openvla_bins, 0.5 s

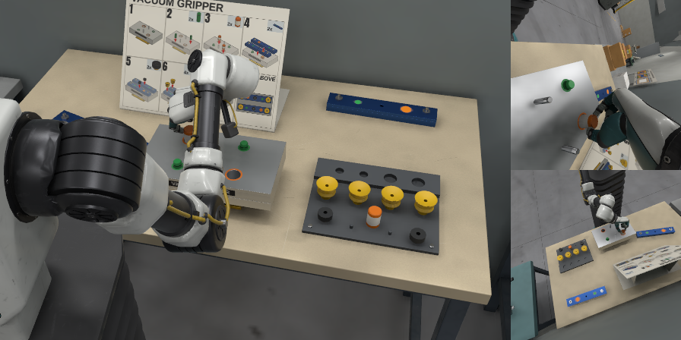R -145 -91 1301, -3 35 94, -100 6 -6, 12, tips 15 28 124, 15 66 125, 7 45 63, -10 42 56, -22 41 51. Base. Camera 938, -1 -73 -68

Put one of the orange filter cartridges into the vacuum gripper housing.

128 136 135 128 128 128 0 128 128 128 128 128 128 128 128 128 128 128 128 128 128 128 128 128 128
